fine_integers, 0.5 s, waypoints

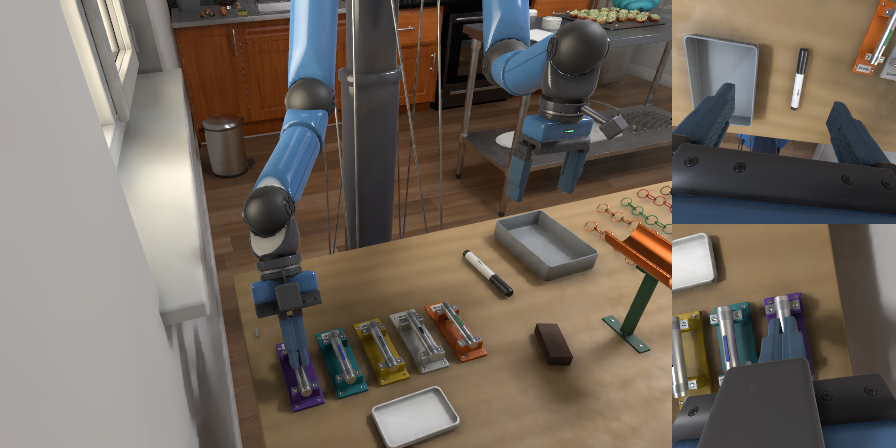R 611 -476 902, 60 -6 -80, -9 -100 0, 3. L 563 -16 1053, 5 -6 -100, -7 -100 5, 94. Camera 1049 -581 1442, -77 30 -56, 38 92 -3
61078,-47618,90169,29495,-1332,9807,287,56337,-1570,105280,30839,-1096,855,9400

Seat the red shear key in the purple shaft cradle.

61089,-47618,90144,29496,-1342,9795,1488,56361,-1549,105257,30837,-1095,853,9400
